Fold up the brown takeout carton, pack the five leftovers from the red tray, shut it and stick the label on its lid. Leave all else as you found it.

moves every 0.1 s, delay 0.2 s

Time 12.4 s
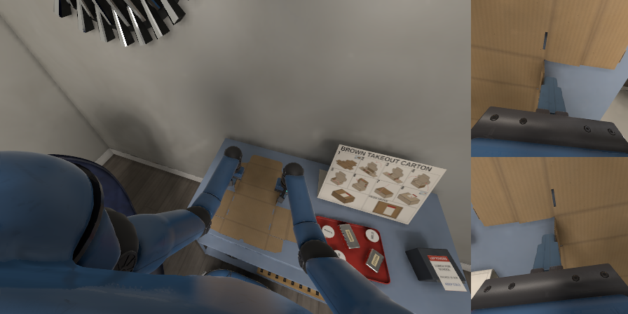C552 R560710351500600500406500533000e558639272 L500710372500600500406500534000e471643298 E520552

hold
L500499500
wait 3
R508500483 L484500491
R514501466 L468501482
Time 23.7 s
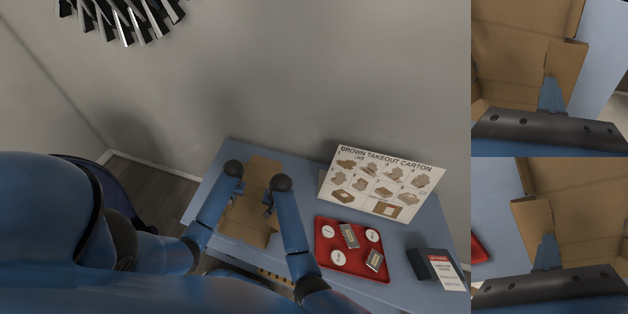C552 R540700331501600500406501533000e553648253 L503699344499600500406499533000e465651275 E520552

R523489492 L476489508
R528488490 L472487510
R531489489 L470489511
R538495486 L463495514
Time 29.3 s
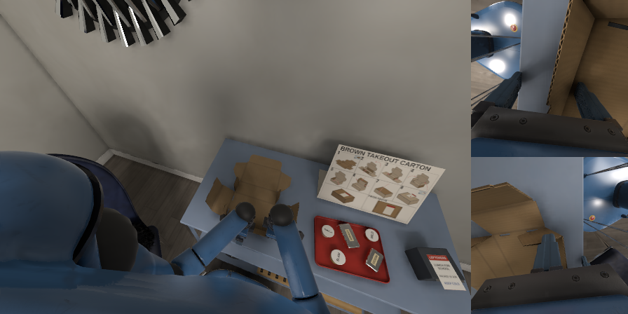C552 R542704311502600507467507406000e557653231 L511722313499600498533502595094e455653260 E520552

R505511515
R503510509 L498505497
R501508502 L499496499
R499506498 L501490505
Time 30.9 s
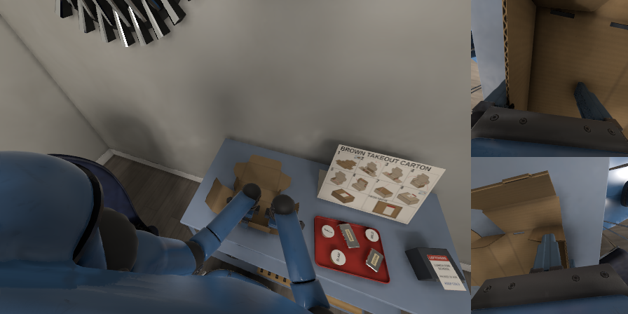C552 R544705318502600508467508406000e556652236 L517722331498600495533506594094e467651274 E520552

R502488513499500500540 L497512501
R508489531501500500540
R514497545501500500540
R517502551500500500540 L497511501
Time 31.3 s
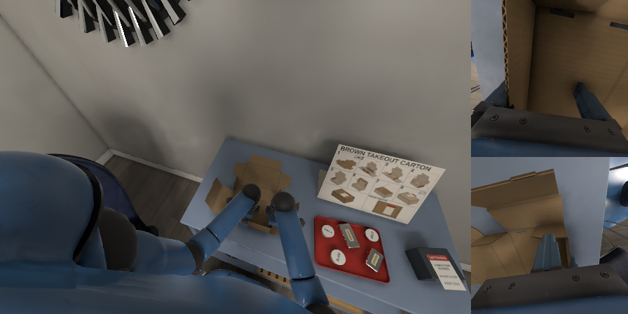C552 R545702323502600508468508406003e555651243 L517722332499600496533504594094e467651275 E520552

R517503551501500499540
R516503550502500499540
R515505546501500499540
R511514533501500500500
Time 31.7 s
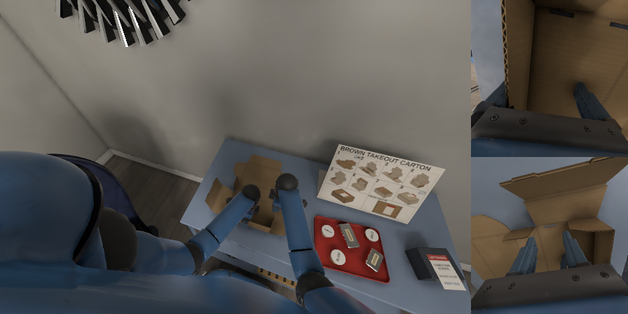C552 R552702343503600509468509406061e556645261 L517722331499600497533503594093e466651274 E520552

R506524519501500500500
R502529507
R499528501
R498518497
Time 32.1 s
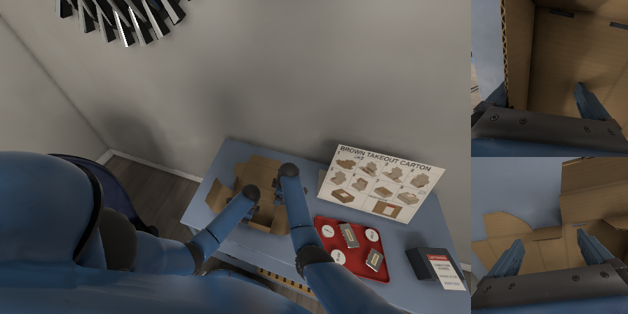C552 R556711355503599510468510406093e556640271 L517722331499600497533503594093e466651274 E520552

R498507496
R498501496
R498498496
R497495494498500500500
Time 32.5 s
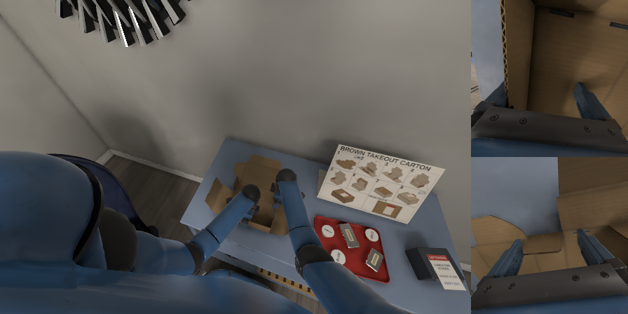C552 R555715353503599511468511406094e556641269 L517722332499600497533503594093e467651274 E520552

R497492492497500501500
R496490489497500501500
R495490485496500501500
R493491481495500502500
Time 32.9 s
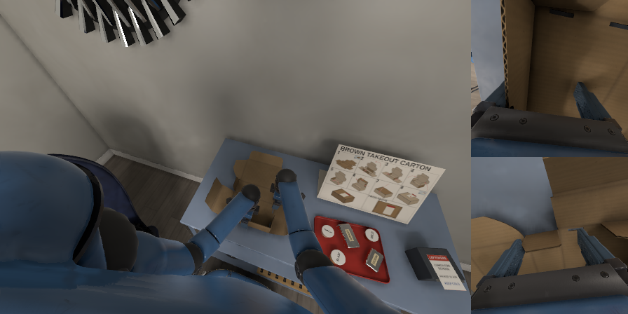C552 R554711351503599510468511406094e556643266 L517722331499600497533503594093e466651274 E520552

R492493479494500502500
R492495478493500502500
R493498478493499502500
R493501479494499501500
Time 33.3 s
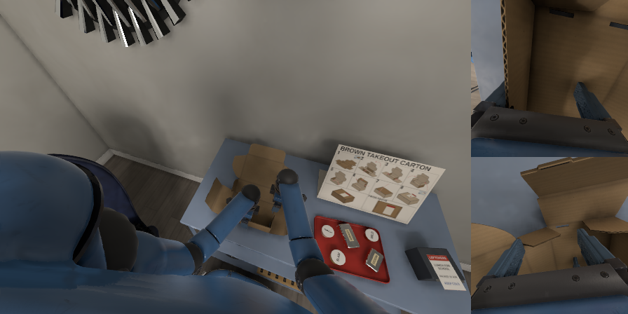C552 R552705344501600506467506406094e556646260 L517722331499600497533503594093e466651274 E520552

R493504480495500501494
R494507483 L497511500
R496509487497500501487
R497510490
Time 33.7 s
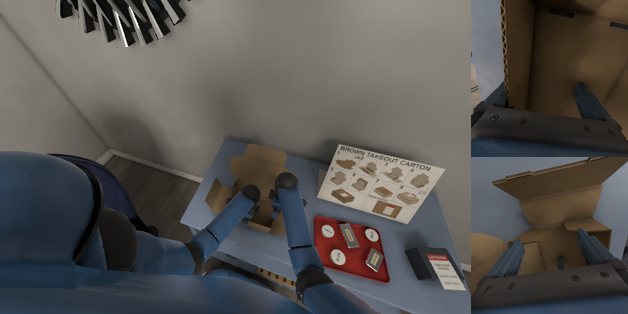C552 R549703335501600503468503405089e555648254 L517722332499600497533503594093e467651274 E520552

R497509492497500501493
R498510495
R499509498498500500492
R498510498
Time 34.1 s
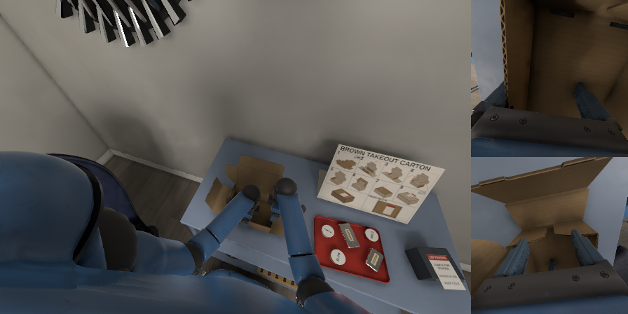C552 R548705331500600502468502405074e555649252 L517722332499600497533503594093e467651274 E520552

R498509499
hold
hold
L496500498
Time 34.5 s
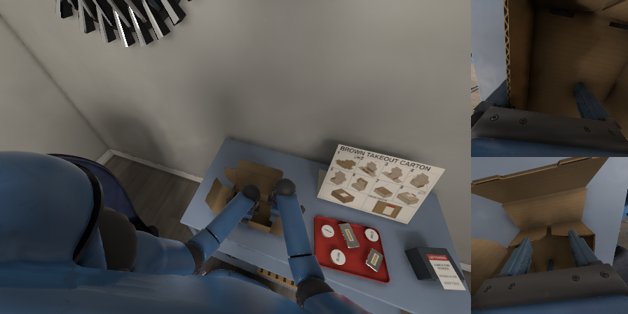C552 R547706331501600501468501405065e555649252 L517722332499600497533503594092e467651274 E520552

L496488497496499502500
L498472499498498501500
L498461501501496499500
L496457503503495499500
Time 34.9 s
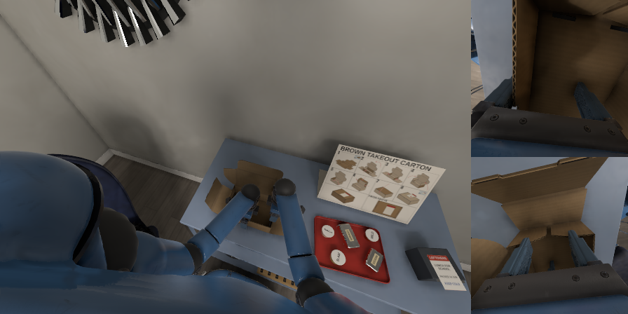C552 R547705330501600501468501405065e555649250 L516718330498600495532506594094e466652272 E520552

R500509499499500501500 L493457505504493499491
L485468509504488498500
L476481513504484498484
L472488516503483498500
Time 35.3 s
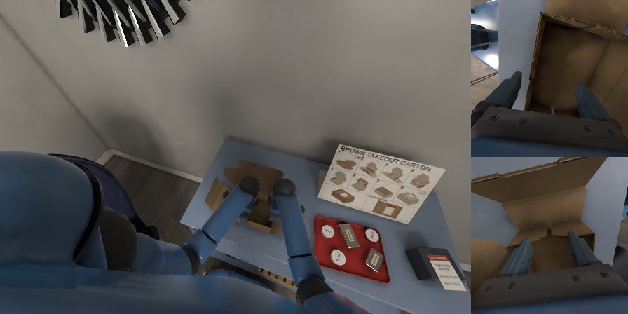C552 R547705330500600501468501405065e555649251 L513699332501600500523499597094e463652270 E520552

R500508499 L470491516503483498476
L470491516503482498500
L470491516503482498492
L470492516503483498500
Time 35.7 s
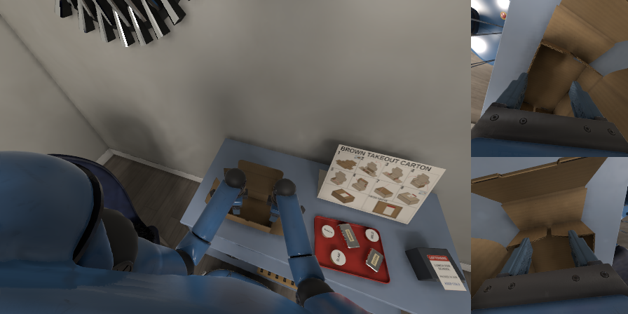C552 R547705330500600501468501405065e555649250 L499693339504600507493493600070e459653267 E520552

L470493516503483498500
L469495516502483499500
L468498516501483499500
L467500517499482499500
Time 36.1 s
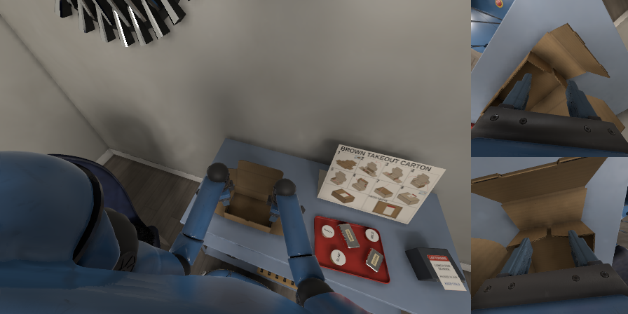C552 R547705330500600501468501405065e555649251 L485690345505599512466490594062e458653266 E520552

L466502518498482499497
L466503518498482499500
L467504516499482499500
L469505516499483499500
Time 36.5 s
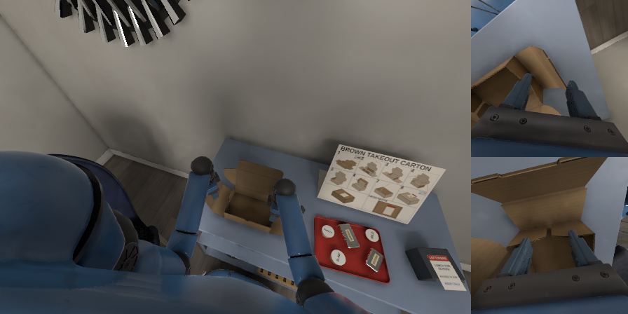C552 R547705330500600501468501405065e555649250 L472690352504599511445493583062e458652270 E520552

L472509515498483499500
L477514514497482500500
R500507499 L483519511496483501500
L489525509496483501500
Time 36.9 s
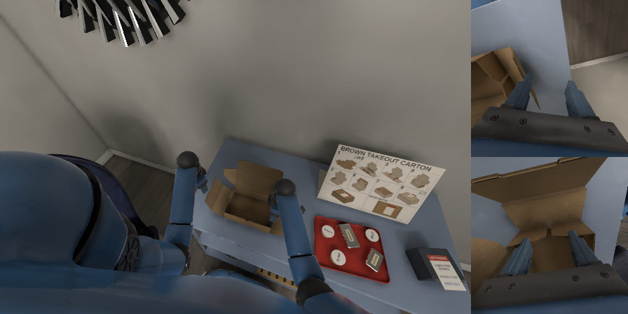C552 R547705330500600501468501405065e555649251 L458693358504599510424497565059e456652275 E520552

L493530507496483501500
L496531506495484501500
L499529504495485501503
L511516499497491501500
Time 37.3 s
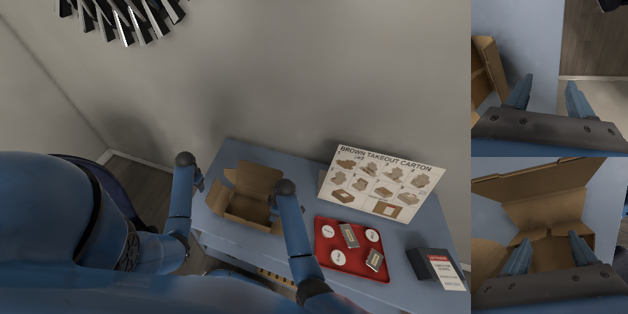C552 R547705330500600501468501405066e555649250 L454705361501600503410499543059e456651281 E520552

L524501493500497500505
L532487489
L536479488500500500507
L536478489
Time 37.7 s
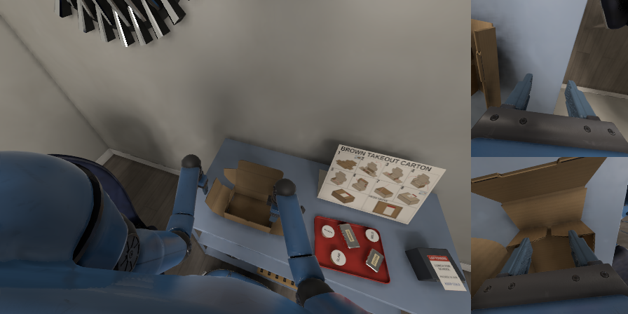C552 R547705330500600501468501405065e555649250 L460709359500600500405500532061e458651279 E520552

L534482489500500500503
L534488490501500499500
L534494492503501498503
L534499494508500496500
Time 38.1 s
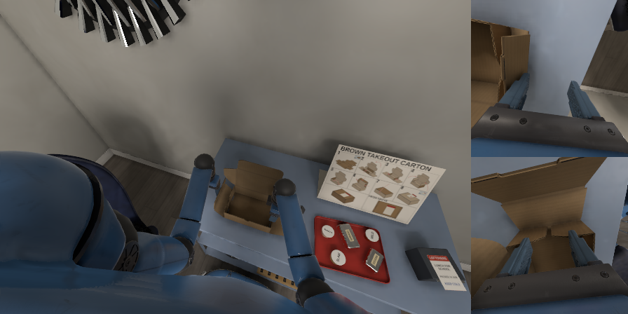C552 R547705330500600501468501405066e555649250 L478700354500600501405499532069e460652276 E520552

L532503497513500495504
L529508499516500494500
L527511501517500494482
L524515501517500494500
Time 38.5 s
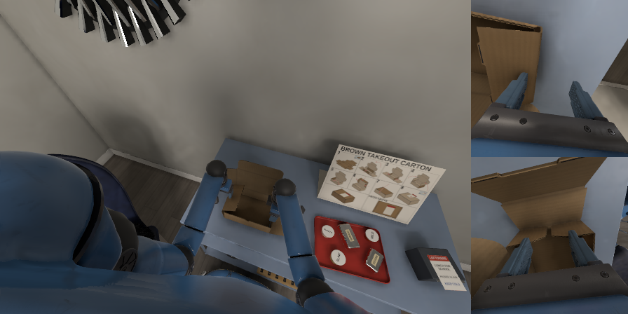C552 R547705330500600501468501405066e555649251 L490700352505599516406500533075e459653267 E520552

L521520502517500494467
L514524506516500494500
L505523508515500494460
L495519508509500497473
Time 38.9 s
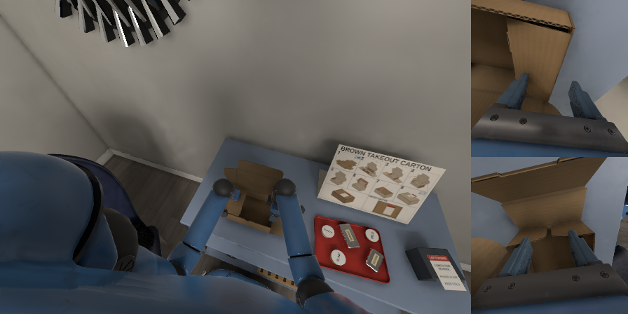C552 R547705330500600501468501405066e555649251 L501708352515589543405500532051e454653257 E520552

L489518506
L492512505
L495507503500500501482
hold
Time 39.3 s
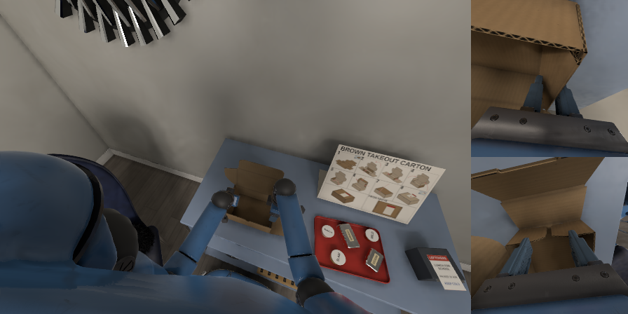C552 R547705330500600501468501405066e555649251 L498713355518585550405501533026e453652255 E520552

hold
hold
L498504501
L498508501
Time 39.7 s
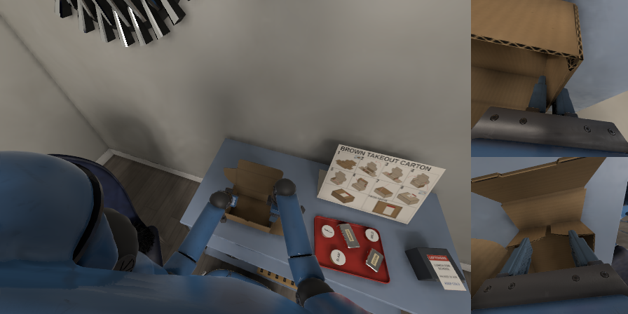C552 R547705330500600501468501405066e555649251 L498714355519585550406501533015e453652255 E520552

L498514501
L498521501
L498528501
L498531500
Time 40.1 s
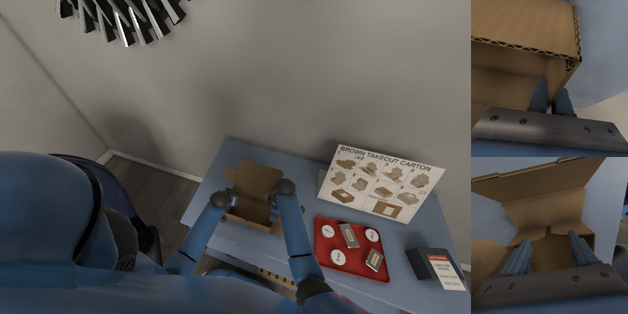C552 R547706331500600501468501405066e555649252 L498714356518584551405501533015e453653256 E520552

L499530500
L499526500
L499520501
L499511501
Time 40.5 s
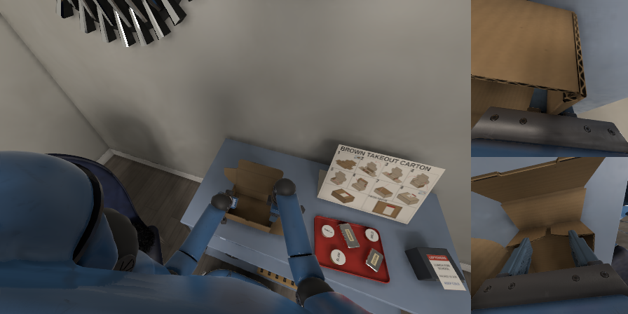C552 R547706331500600501468501405066e555649252 L498719356517585550405499533014e454653258 E520552

L499503501
L499500501
hold
hold
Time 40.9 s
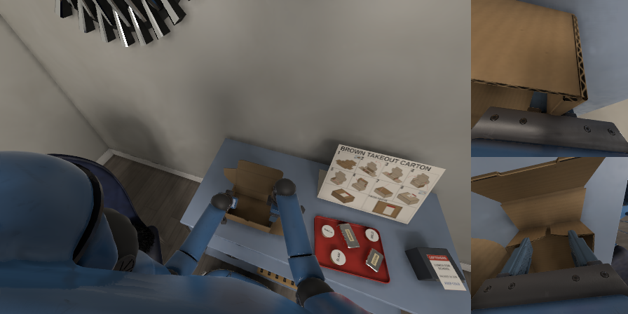C552 R547705330500600501468501405064e555649250 L498719354517585549405500533014e454653255 E520552

R502494499502504500497
R503482497504509499493
R505476496504513499500
R507478493504516500488
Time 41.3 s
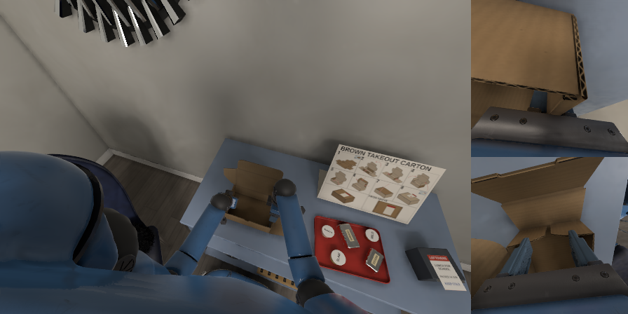C552 R547703329501600503464503407066e555650247 L497719354517585549405500533014e453652255 E520552

R510482492504518500500
R511486492504518500497
R512490492504517501500
R514491492504517501500
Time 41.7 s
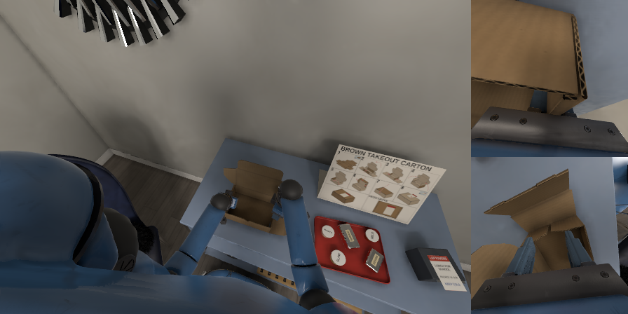C552 R551694326503600509442509419051e556651242 L497719354517585550405500532014e453652255 E520552

R518493492502517501500
R520495491501517501500
R524498491500518501500
R526500492500518502505
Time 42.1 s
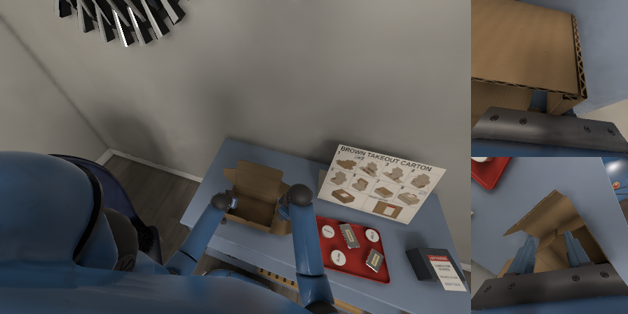C552 R558690322504599513422511438051e557652237 L497719354517585550405500532014e453652255 E520552

R528501492500518502500
R528501492500517502507
R527501492499517502500
R527503492499518502505
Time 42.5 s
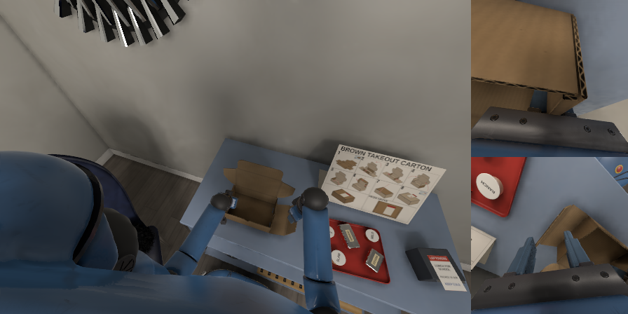C552 R570690319504599512408508462051e559652234 L497719354517585549405500532014e453652255 E520552

R525506494500518502500
R521509495500517502500
R518514496498517502500
R514520497497517502500
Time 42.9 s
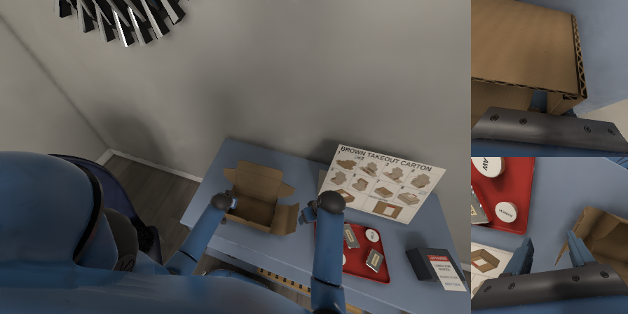C552 R582692315503599510400504491060e560652234 L497719354517585549405500532014e453652255 E520552

R510526499496517502500
R507530501496517502500
R506531502496517502500
R502528502496515502503
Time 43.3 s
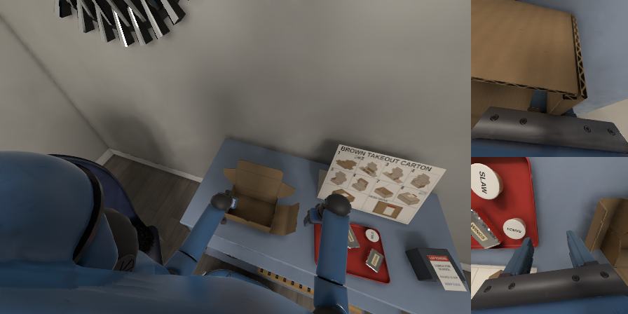C552 R587702315502600505401501515060e562652237 L497719354517585549405500532014e453652255 E520552

R490515505498509501500
R477499508500503500504
R468486511
R464478512500500500506
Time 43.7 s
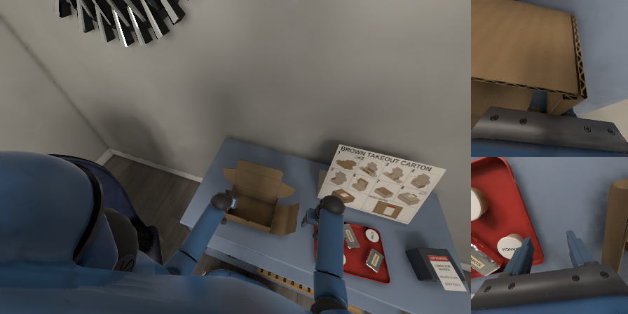C552 R584711316500600500405500532060e562651240 L497719354517585549405500532014e453652255 E520552

R464477512
R466482512500500500503
R468488512502500500500
R468493514505500499504
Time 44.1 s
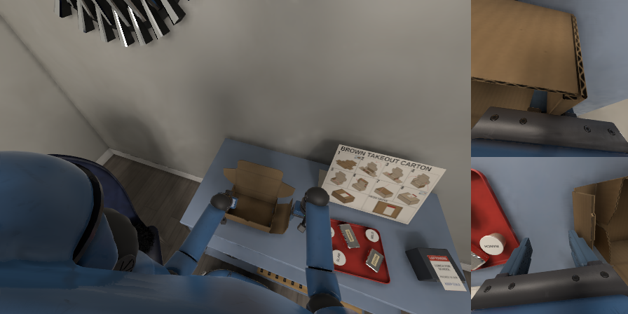C552 R569702322500600500405500533068e560651243 L497719354517585549405500532014e454653255 E520552

R469498515509500498500
R472502516513500496503
R477507516516500495500
R480510516517500494483
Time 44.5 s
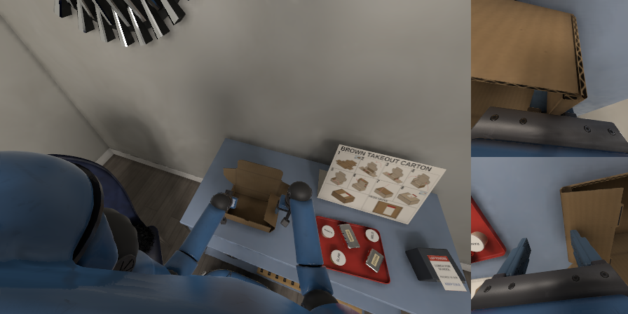C552 R555700328503599510405500533075e556651242 L497719354516586549405500532014e454653255 E520552

R482515515517500494500
R485520513517500495467
R493522512516500495500
R501522509515500495469
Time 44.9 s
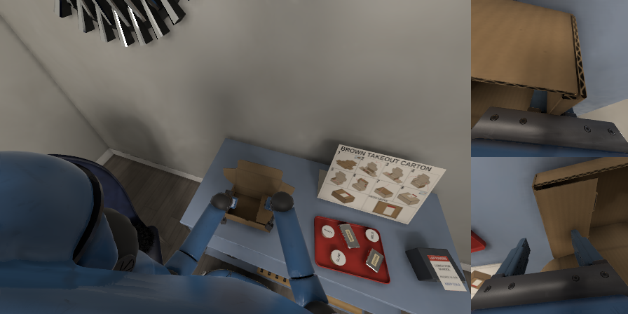C552 R546706335513592538405500533055e555652235 L497719354516586549405500532014e454653255 E520552

R508519502509500497500
R509520497503499500490
R507514499500500500490
R505509499499501500484
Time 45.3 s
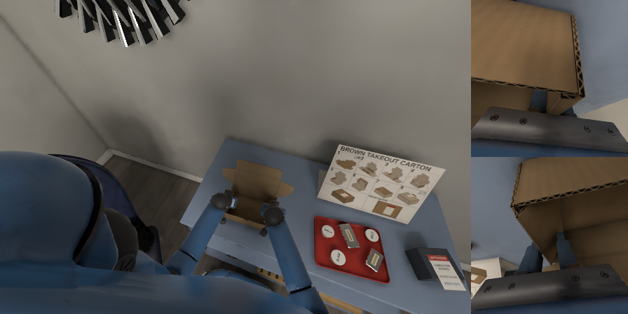C552 R547712338517584551405500532025e556653231 L497719355516586549405499532014e454653256 E520552

hold
R502506500
R501511500
R501517500
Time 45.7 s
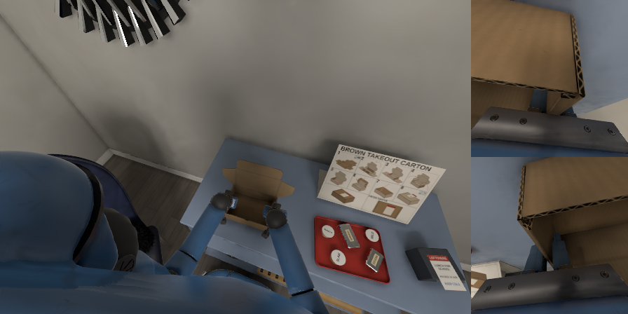C552 R549713337516584551405498532015e556653230 L497719355516586549405499532014e454653256 E520552

R501524500
R501528500
R500528500
R500526499
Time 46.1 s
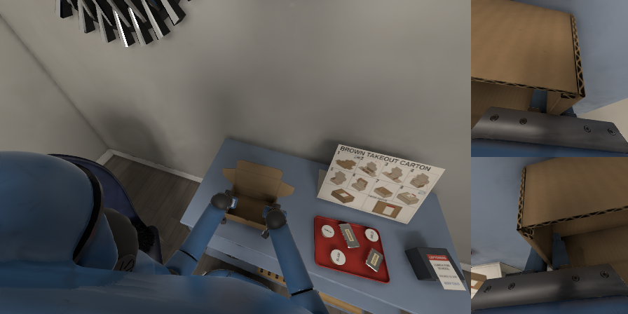C552 R549717338517584551405499532015e556653232 L497719355516586549405499532014e454653256 E520552

R500525500
R501520500
R501511500
R501503500
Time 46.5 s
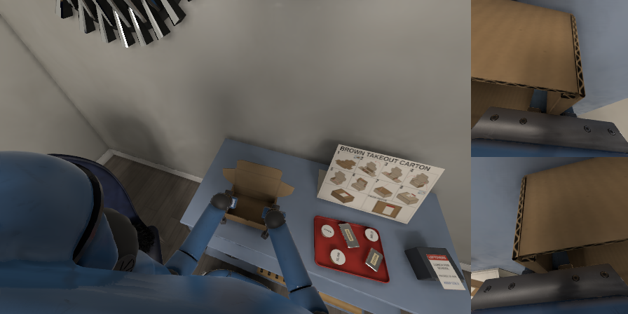C552 R549720338516586549405499532014e556652234 L497719355516586549405499532014e454653257 E520552

R501501501
R500500501
hold
hold
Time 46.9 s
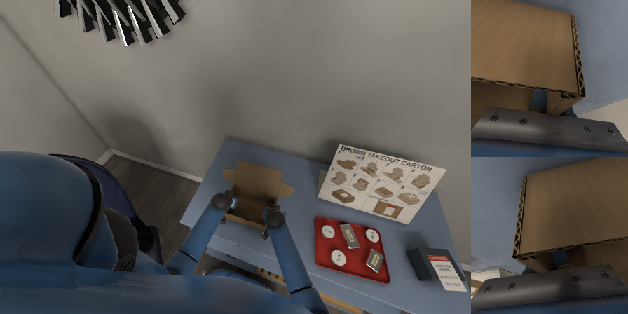C552 R549719336517586548406500533014e556652231 L497719354516585549405499532014e453652255 E520552

R500502501502499500522 L501502500500500499523
hold
hold
hold
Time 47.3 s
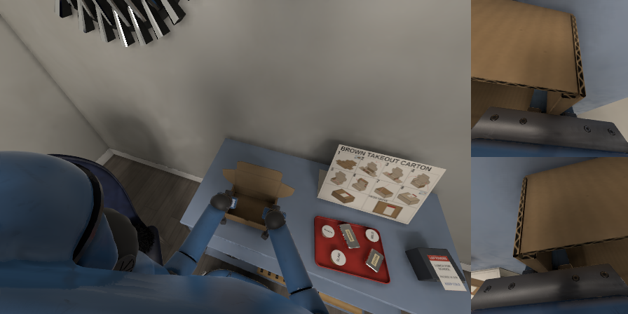C552 R549719336516585549405500532014e556652231 L497719355517585550405500532014e453652255 E520552

R500502501502500499500 L500502501500500500500
R501502501501500499500 L500502501
R501503500
hold
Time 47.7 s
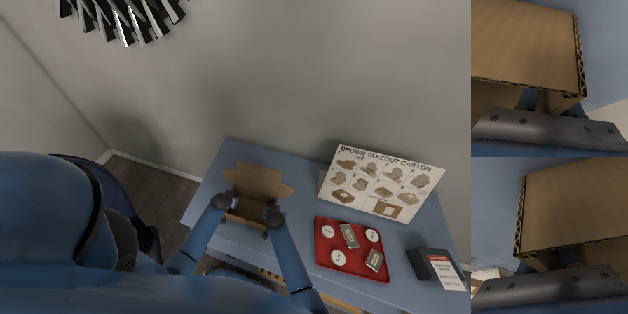C552 R549719337516585550405499532036e556652231 L497719355517585550405500533037e453652255 E520552

R501501500 L500500500
R500488498 L499488499
R499472496499500500505 L498472497499500501504
R498460495 L497460494
R499456493498500500515 L494455493498499500516
